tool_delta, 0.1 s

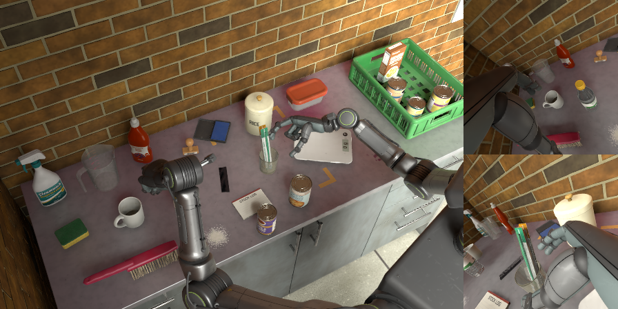R 174 1381 1129, -67 50 -55, -63 0 77, 90, tips 18 2 148, 28 110 149, 7 109 149, -12 48 78, -25 47 71. L -185 1144 765, 0 100 0, 70 0 -72, 114, tips 18 13 147, 28 -124 149, 8 -124 149, -12 -48 79, -25 -46 71. Camera 1492, -1 79 62, 100 1 0

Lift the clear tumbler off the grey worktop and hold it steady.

R494503532500500500489t500509501i500496501m500496500r500500499l500500500 L500500500500500500500t500500500i500500500m500500500r500500500l500500500
